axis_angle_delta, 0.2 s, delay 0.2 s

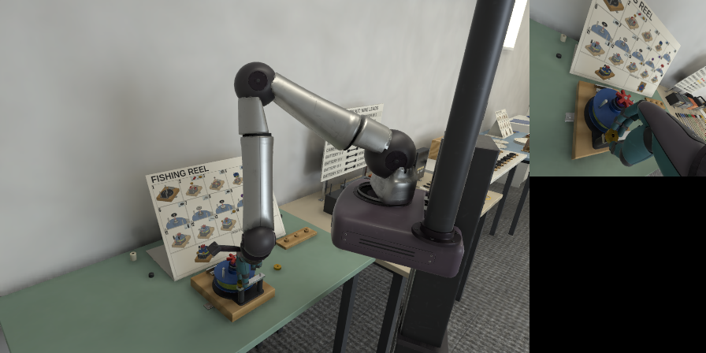R 375 113 107, 2 -3 -100, 55 -83 4, 14, tips 12 31 124, 24 63 125, 6 58 124, -10 43 56, -22 42 51. Base. Camera 17 857 732, 36 -86 -35, -91 -41 6

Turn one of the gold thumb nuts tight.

position: 0.4 0.1 0.0; rotation: 0.03 -0.10 -0.99 3.8; gripper: 0.0; thumb: 1.3 3.3 -1.6; index: -0.3 -2.0 -0.8; middle: -0.1 -1.0 -0.5; ring: 0.0 0.0 0.0; little: 0.0 0.0 0.0
base: 0.0 0.0 0.0
